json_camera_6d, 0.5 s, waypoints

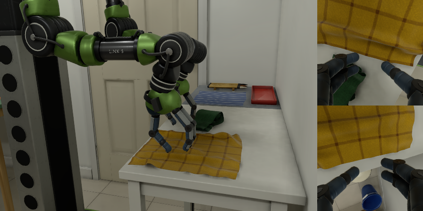R 46 97 702, 31 94 16, 87 -21 -45, 35, tips 0 -27 145, 12 26 147, -12 25 147. L 78 48 969, 18 96 22, -97 13 20, 36, tips 0 27 145, 12 -26 146, -12 -26 147. Base. Camera 1154, -4 -96 -27
{"right": {"position": [0.046, 0.097, 0.702], "rotation": [0.391, -0.278, 0.878, 0.867, -0.209, -0.452], "gripper": 0.035, "thumb": [0.000, -0.027, 0.145], "index": [0.012, 0.026, 0.147], "middle": [-0.012, 0.025, 0.147]}, "left": {"position": [0.078, 0.048, 0.969], "rotation": [-0.163, 0.254, -0.954, -0.970, 0.133, 0.201], "gripper": 0.036, "thumb": [0.000, 0.027, 0.145], "index": [0.012, -0.026, 0.146], "middle": [-0.012, -0.026, 0.147]}, "base": [0.000, 0.000, 0.000]}

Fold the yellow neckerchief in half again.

{"right": {"position": [0.046, 0.098, 0.702], "rotation": [0.390, -0.278, 0.878, 0.867, -0.209, -0.452], "gripper": 0.036, "thumb": [0.000, -0.027, 0.146], "index": [0.012, 0.026, 0.147], "middle": [-0.012, 0.026, 0.147]}, "left": {"position": [0.127, 0.039, 0.936], "rotation": [-0.141, 0.244, -0.959, -0.974, 0.137, 0.178], "gripper": 0.037, "thumb": [0.000, 0.028, 0.146], "index": [0.012, -0.027, 0.147], "middle": [-0.012, -0.027, 0.147]}, "base": [0.000, 0.000, 0.000]}
